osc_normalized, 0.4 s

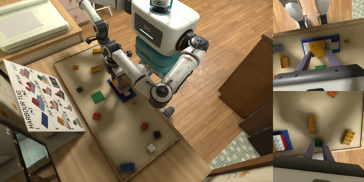R 306 -192 33, 1 0 -100, -35 -94 0, 31. L 368 13 64, 0 0 -100, 8 100 0, 63. Base. Camera 638 489 816, -36 -40 -84, -77 64 2

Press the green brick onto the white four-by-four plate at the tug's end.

[0.000, 0.000, 0.000, 0.000, 0.000, 0.000, 1.00, -0.005, -0.002, -0.005, -0.002, -0.002, 0.001, -0.13, 0.000, 0.000, 0.000]
